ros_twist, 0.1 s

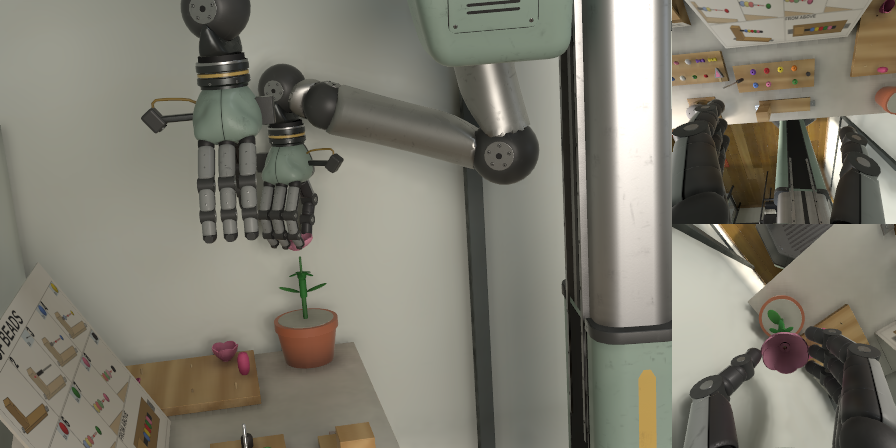R 324 -312 220, 0 1 -100, 41 91 1, 54, tips 0 -36 145, 23 32 147, 0 36 147, -23 32 147. L 349 110 353, 0 0 -100, 0 -100 0, 126, tips 0 76 145, 23 -74 147, 0 -74 147, -23 -74 147. Base. Camera 183 1199 589, 5 -97 -23, -100 -3 -8

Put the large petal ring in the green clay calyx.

right_twist: {linear: {x: -0.006, y: -0.005, z: 0.002}, angular: {x: 0.00, y: 0.00, z: 0.00}}
right_gripper: {position: 0.039}
right_thumb: {thumb_x: 0.000, thumb_y: 0.000, thumb_z: 0.000}
right_index: {index_x: 0.000, index_y: 0.000, index_z: 0.000}
right_middle: {middle_x: 0.000, middle_y: 0.000, middle_z: 0.000}
right_ring: {ring_x: 0.000, ring_y: 0.000, ring_z: 0.000}
left_twist: {linear: {x: 0.000, y: 0.000, z: 0.000}, angular: {x: 0.00, y: 0.00, z: 0.00}}
left_gripper: {position: 0.126}
left_thumb: {thumb_x: 0.000, thumb_y: 0.000, thumb_z: 0.000}
left_index: {index_x: 0.000, index_y: 0.000, index_z: 0.000}
left_middle: {middle_x: 0.000, middle_y: 0.000, middle_z: 0.000}
left_ring: {ring_x: 0.000, ring_y: 0.000, ring_z: 0.000}
cmd_vel: {linear: {x: 0.000, y: 0.000}, angular: {z: 0.00}}
